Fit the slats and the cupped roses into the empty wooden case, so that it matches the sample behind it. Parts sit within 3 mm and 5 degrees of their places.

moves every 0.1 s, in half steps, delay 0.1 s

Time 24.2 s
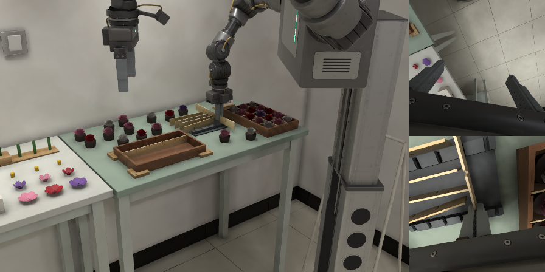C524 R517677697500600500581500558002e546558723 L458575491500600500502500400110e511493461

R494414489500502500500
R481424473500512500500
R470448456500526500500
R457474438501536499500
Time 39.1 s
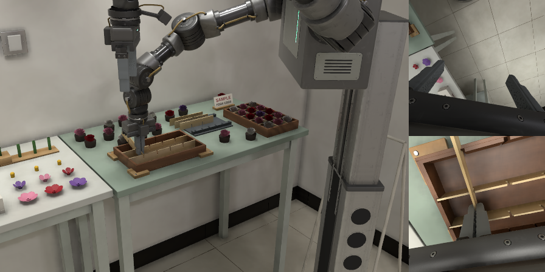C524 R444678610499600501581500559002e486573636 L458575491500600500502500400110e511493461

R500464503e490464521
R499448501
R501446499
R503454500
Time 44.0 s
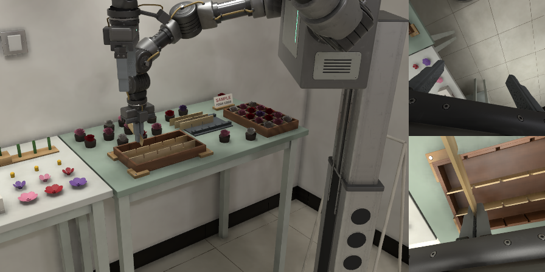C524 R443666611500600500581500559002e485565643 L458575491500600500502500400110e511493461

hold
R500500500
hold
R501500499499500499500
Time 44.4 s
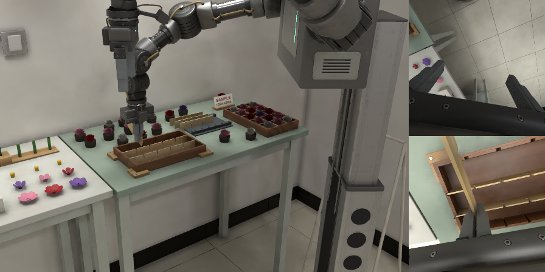C524 R443666611500600500581500559002e484565643 L458575491500600500502500400110e511493461

R503508497489500492500
R504518496479500485500
R504526496472500478500
R504526496470500476500
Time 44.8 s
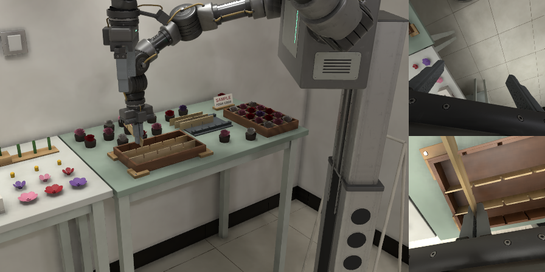C524 R443668610507599491581500559002e485566643 L458575491500600500502500400110e511493461

R504522496473500479500
R504518496480500486500
R501520496487500493500
R501522499
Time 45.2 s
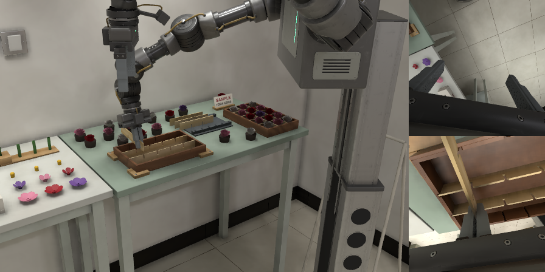C524 R444672609519595474581500559002e487574634 L458575491500600500502500400110e511493461

R501516499
R504508496
R503504497497500497500
R501504499496500496500
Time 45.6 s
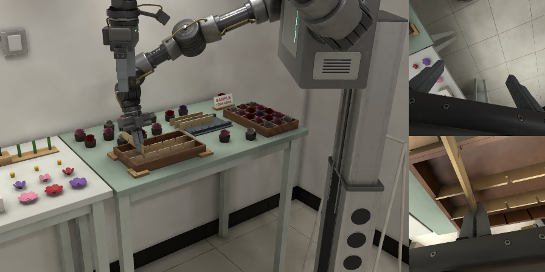C524 R444675609519594473581500559002e488577631 L458575491500600500502500400110e511493461

R500506500496500496500
R499508499497500497500
R501514501
R500520503
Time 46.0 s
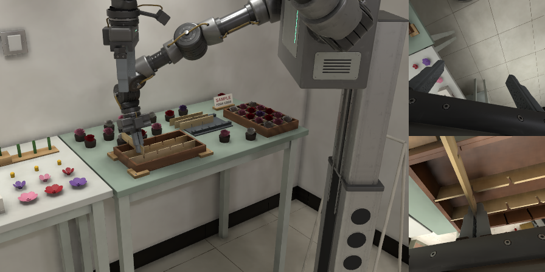C524 R444676609522593471581500559003e489580628 L458575491500600500502500400110e511493461

R500528503
R500532503
R500528503
R500530503
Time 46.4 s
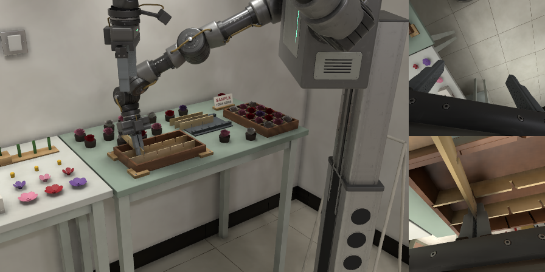C524 R444679609522593470581500559003e491584626 L459575491500600500502500400110e511493461

hold
hold
hold
hold
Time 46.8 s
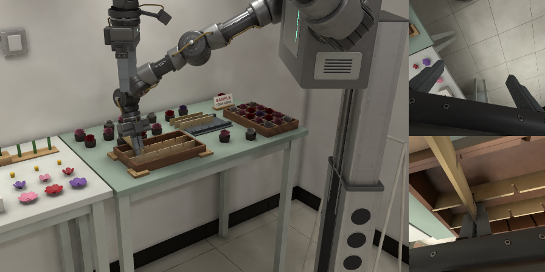C524 R444680609522593470581500559003e492586626 L458575491500600500502500400110e511493461

R501494501e487478513
R501470501
R504448496499500499500
R514440486497500497500
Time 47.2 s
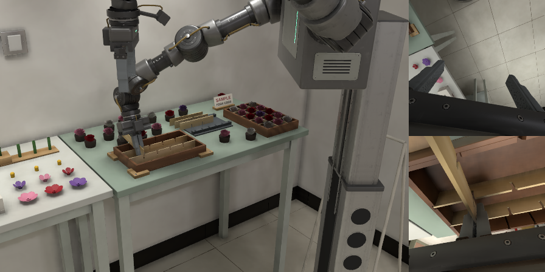C524 R444678609522593470581500559003e490582628 L457576491500600500502500400110e511493461

R532456462491500494500
R545480446490500493500
R541508447490500493500
R528524463493500493500
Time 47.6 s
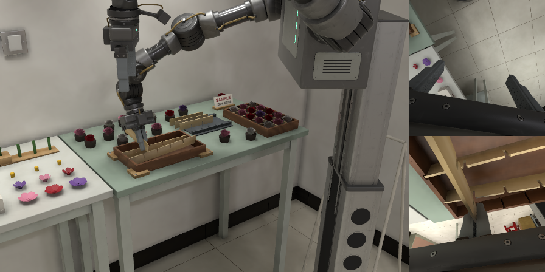C524 R450671601525591466581500559002e487574636 L458575491500600500502500400110e511493461

R513522482
R504510493
hold
hold
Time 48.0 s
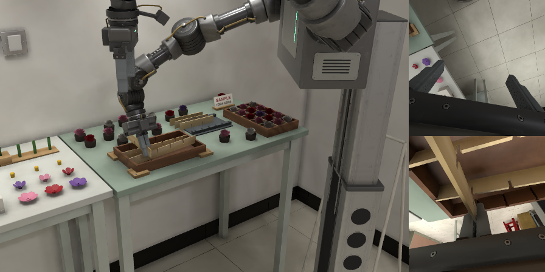C524 R452674598527589463581499559002e488577634 L457576491500600500502500400110e511493461

hold
R513484521
R530468541
R553468560
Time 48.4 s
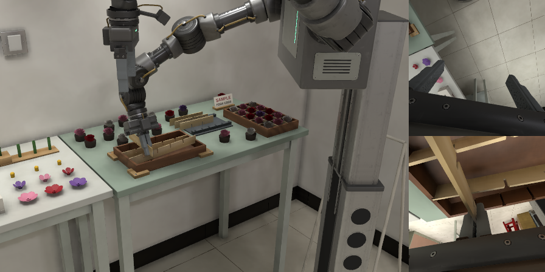C524 R454673600527589464581499559002e488576636 L458576491500600500502500400110e511493461

R577484567
R588494570
R592496569
R592498566
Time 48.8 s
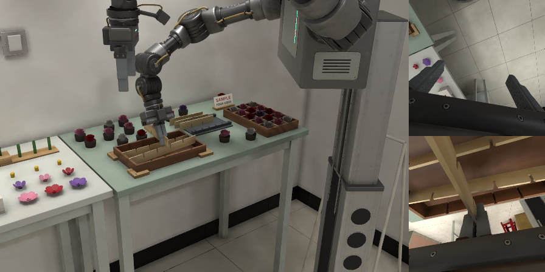C524 R468669612526589463581500559002e492573664 L458575491500600500502500400110e511493461

R590500563
R584500560
R574504553
R548514536
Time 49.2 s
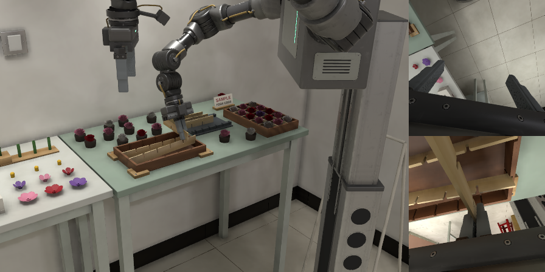C524 R483669623527589464581500559002e502573685 L458575491500600500502500400110e511493461

R526526520
R507530504
R500528497e499510490
R500526497e497510489
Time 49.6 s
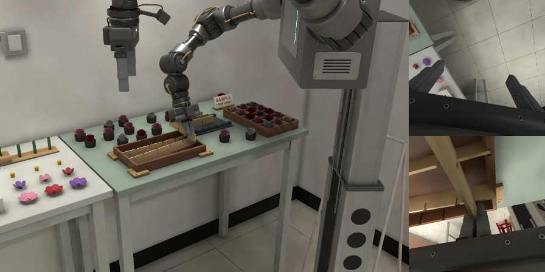C524 R490674628527589463581500559002e506575690 L458575491500600500502500400110e511493461

R500522503e497508492
R501514501
R500504500
R496488493
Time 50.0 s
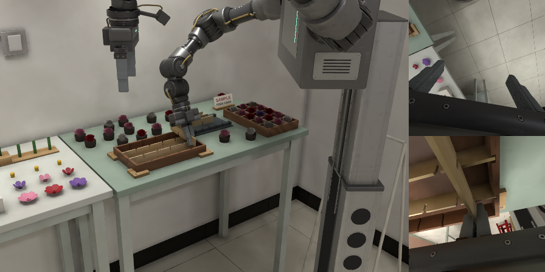C524 R490677628527589463581500559002e506577688 L458575491500600500502500400110e511493461

R490478485
R483478472
R483492466
R489500475
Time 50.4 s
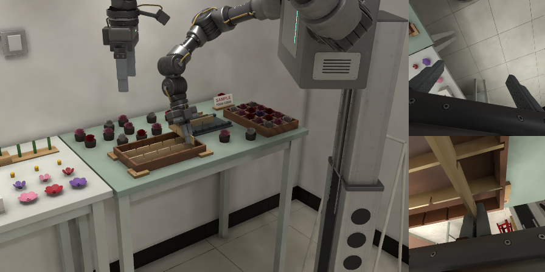C524 R488674624527589463581500559002e504576687 L458575491500600500502500400110e511493461

hold
hold
hold
hold
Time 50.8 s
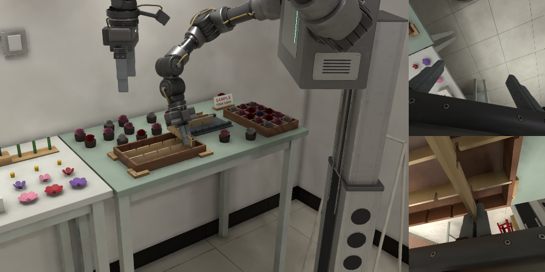C524 R487674622527589463581500559002e503576684 L458575491500600500502500400110e511493461

hold
R500510500
R500520500
R501520499
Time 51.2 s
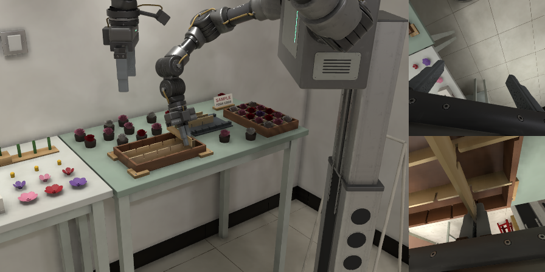C524 R487675622527589463581500559002e503576684 L458575491500600500502500400110e511493461

R503510497497500500500
R503502497496500499500
R501502499494500497500
hold
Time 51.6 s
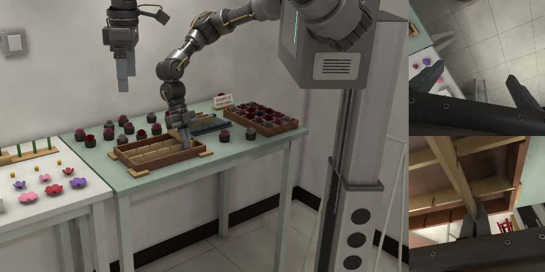C524 R487678622528588462581500559002e503578683 L458575491500600500502500400110e511493461

R500504500497500497500
R500510500
R500516500
R499520501
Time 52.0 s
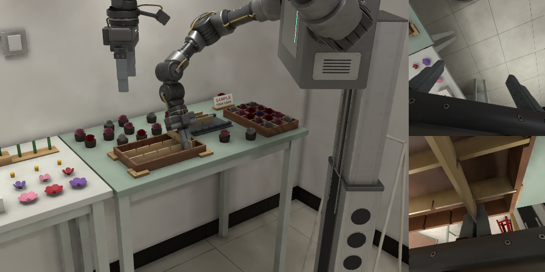C524 R487679622529587460581500559002e503579682 L458575491500600500502500400110e511493461

R499520501
R500514503
hold
R500500500
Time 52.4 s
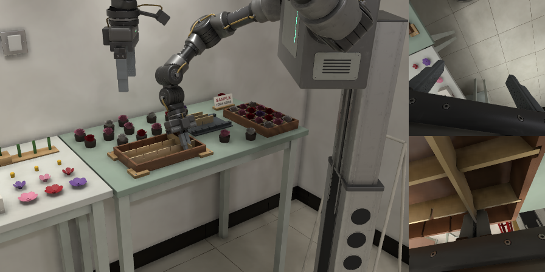C524 R487682622529587460581500559002e503581681 L458575491500600500502500400110e511493461

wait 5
R497500500
hold
R500500500
hold
hold
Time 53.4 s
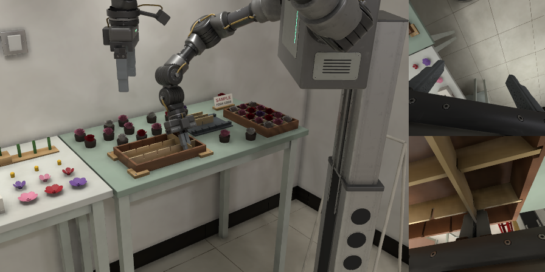C524 R487682622529587460581500559002e503581681 L458575491500600500502500400110e511493461

R500500500499500499512
hold
hold
hold
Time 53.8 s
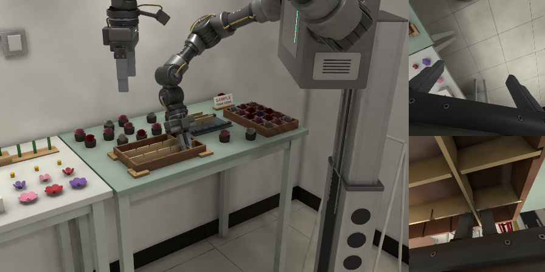C524 R487682622530587460581500559014e503582680 L458575491500600500502500400110e511493461

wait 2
R500466500
R500430503
R497400511
R502400521501496501517
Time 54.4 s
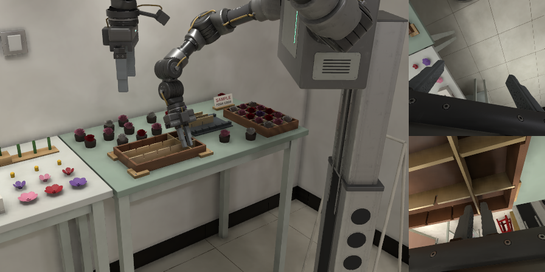C524 R486674622529587460581500559014e503578683 L458575491500600500502500400110e511493461

R502422530500484506500
R502454535501472510500e493450516
R500480542502464513500e493462507
R497490545502462513500
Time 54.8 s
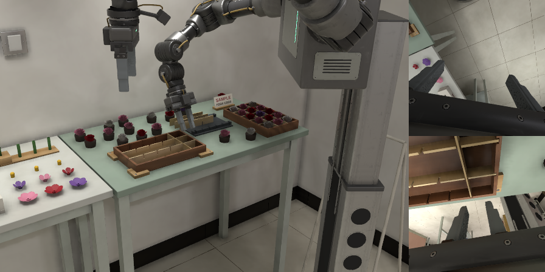C524 R487661627530588463575503566031e504568690 L458575491500600500502500400110e511493461

R499496552503462514500
R499500555503462514500
R499500558503460514500
R499500558503462514500
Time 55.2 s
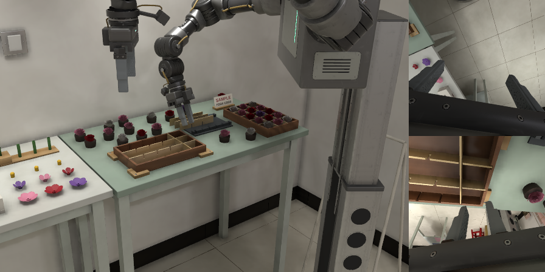C524 R487660638529592473553508585031e504562692 L458575491500600500502500400110e511493461

R498500557503462514500
R498502557503462514500
R496502558503460514500
R498500557503462514500
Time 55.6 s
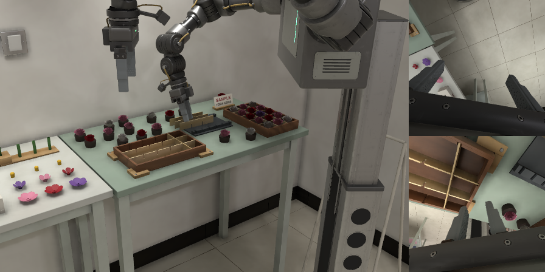C524 R486660649526595482528510595031e505559695 L458575491500600500502500400110e511493461

R498500557502462516500
R498500557502462516500
R498502557503462514500
R496500555503462514500
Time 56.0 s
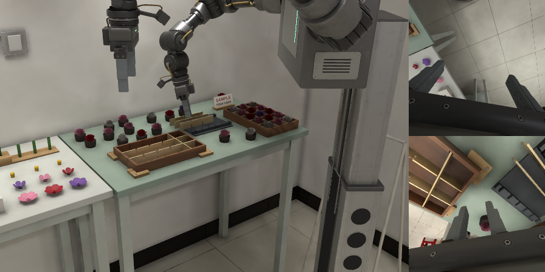C524 R486660661520597490501510599031e508556699 L458575491500600500502500400110e511493461

R496500555503462514500e521482524
R496500555503462514500e521480524
R495500557503462514500
R496500555502462516500
